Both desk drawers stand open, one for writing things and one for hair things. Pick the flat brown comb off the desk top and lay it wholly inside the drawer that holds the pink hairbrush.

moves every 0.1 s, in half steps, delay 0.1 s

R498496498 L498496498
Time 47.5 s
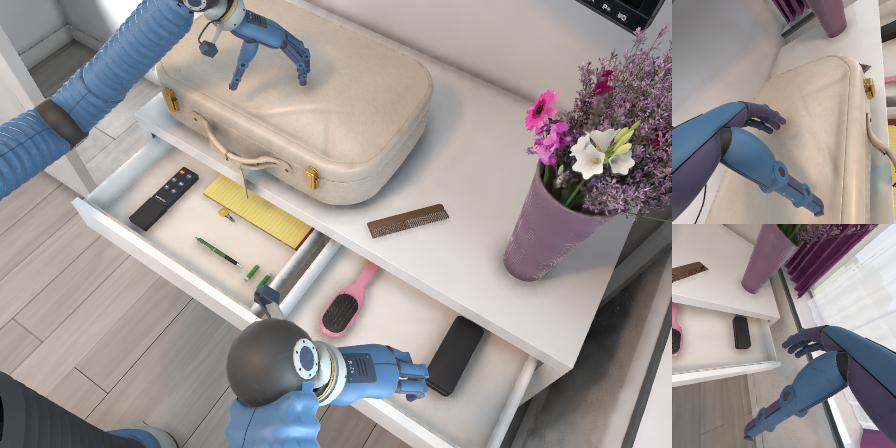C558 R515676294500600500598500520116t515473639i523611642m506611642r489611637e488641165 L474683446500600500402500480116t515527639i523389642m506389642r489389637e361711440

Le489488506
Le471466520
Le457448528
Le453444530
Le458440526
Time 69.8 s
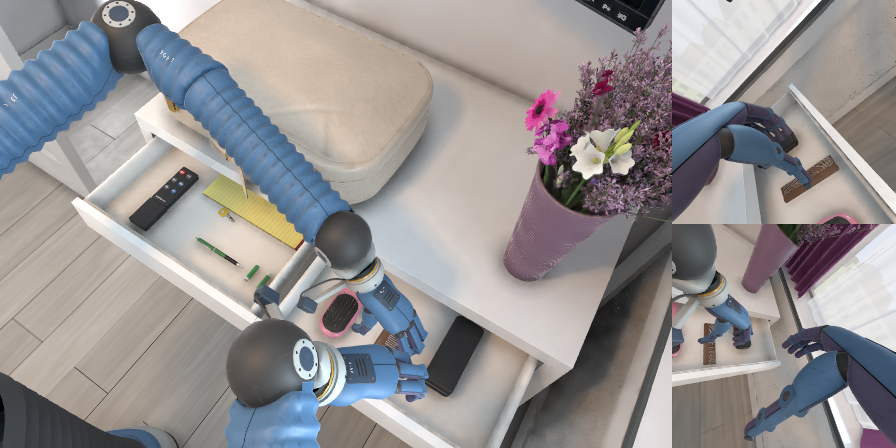C558 R515676294500600500598500520116t515473639i523611642m506611642r489612637e488641166 L527717326498600497416500555066t515499643i523418643m506418642r490417637e422639423

L497482495
L496502499
hold
hold
hold
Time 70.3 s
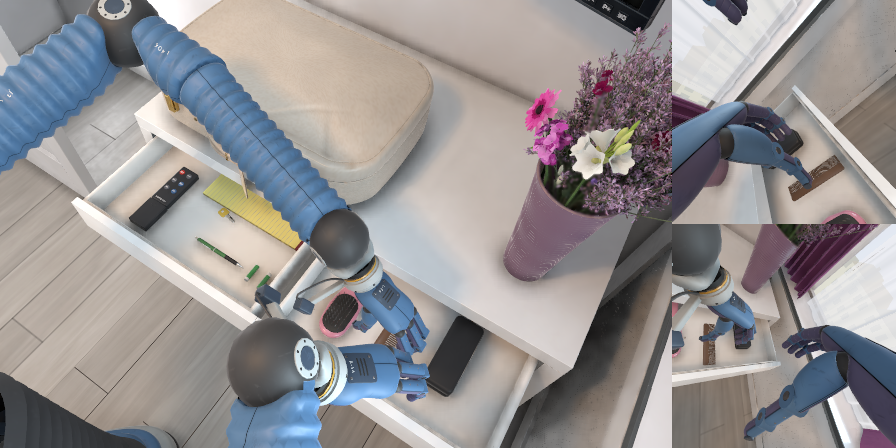C558 R515675294500600500598500520116t515473639i523611642m506611642r489612637e488640166 L527714326500600499416500555066t515499643i523418643m506418642r490417637e421635423

hold
hold
hold
hold
L498496498
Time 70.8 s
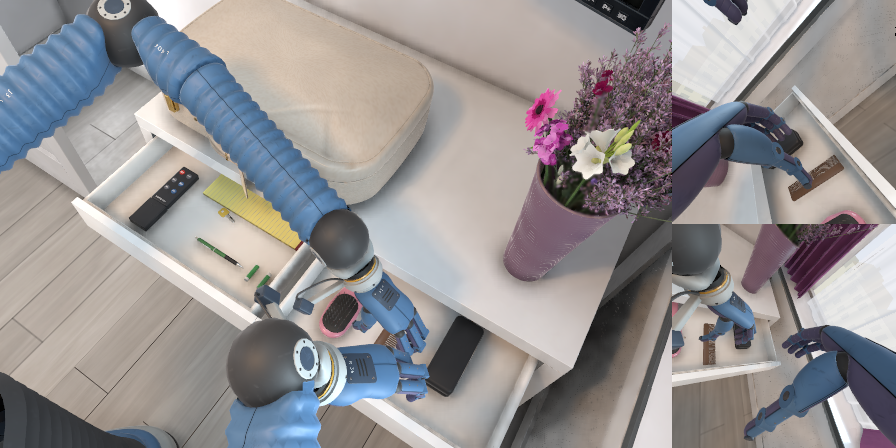C558 R515676294500600500598500520116t515473639i523611642m506611642r489612637e488640166 L527714326500600499416500555066t515499643i523418643m506418642r490417637e421635423

hold
hold
hold
hold
hold
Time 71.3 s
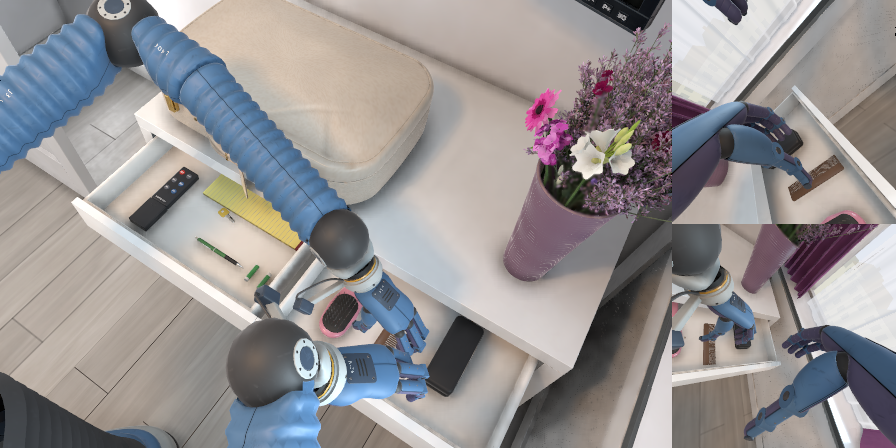C558 R515676294500600500598500520116t515473639i523611642m506611642r489612637e488640166 L527714326500600499416500555066t515499643i523418643m506418642r490417637e421635423

done
